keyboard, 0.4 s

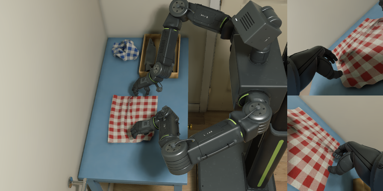R -115 1324 1015, -7 100 1, -99 -7 8, 32, tips 12 17 104, 18 61 105, 3 62 105, -11 62 102, -24 64 92. L -118 1324 791, -21 98 2, 97 21 -8, 32, tips 12 -17 105, 17 -61 105, 3 -62 105, -11 -62 103, -23 -64 91. Base. Camera 2154, -6 79 60, 100 8 0

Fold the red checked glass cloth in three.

R> d34 f15 s6 l1 x2 thumb 0 -2 0 index 0 -1 0 middle 0 -1 0 L> d24 f15 w12 k1 l7 x2 thumb 0 2 1 index 0 1 0 little 0 1 0
